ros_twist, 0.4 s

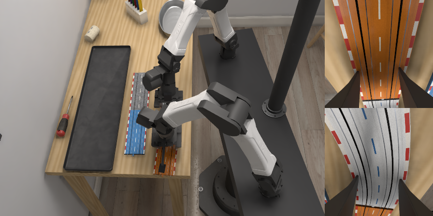R 332 -121 20, 5 33 -94, -99 14 0, 58. L 366 68 20, -5 -36 -93, 99 -17 1, 56. Camera 372 696 1180, -1 -57 -82, -99 12 -8

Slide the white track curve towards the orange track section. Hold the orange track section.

right_twist: {linear: {x: 0.002, y: 0.005, z: 0.001}, angular: {x: 0.00, y: 0.01, z: 0.00}}
right_gripper: {position: 0.058}
left_twist: {linear: {x: 0.000, y: 0.000, z: 0.000}, angular: {x: 0.00, y: 0.00, z: 0.00}}
left_gripper: {position: 0.056}
